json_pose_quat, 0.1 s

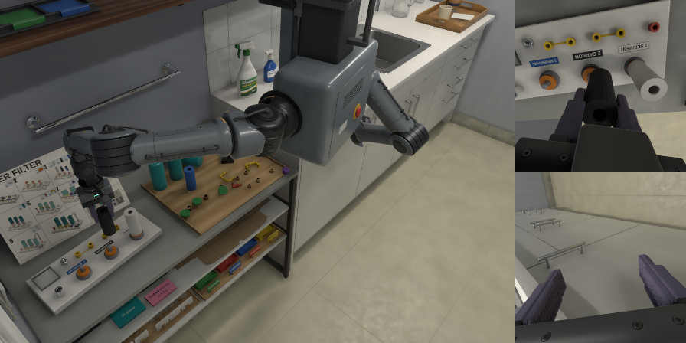R 19 -593 66, -4 -71 -70, -2 70 -71, 94. L 501 458 191, 0 0 -100, -44 -90 0, 38. Base. Camera -387 925 1118, 41 -64 -65, -84 -54 0
{"right": {"position": [0.019, -0.593, 0.066], "rotation": [0.023, 0.000, -0.922, 0.387], "gripper": 0.094}, "left": {"position": [0.501, 0.458, 0.191], "rotation": [0.002, 0.974, -0.226, 0.001], "gripper": 0.038}, "base": [0.000, 0.000, 0.000]}

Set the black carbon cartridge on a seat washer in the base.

{"right": {"position": [0.018, -0.593, 0.066]}, "left": {"position": [0.489, 0.483, 0.172], "rotation": [0.001, 0.974, -0.226, 0.000], "gripper": 0.033}}
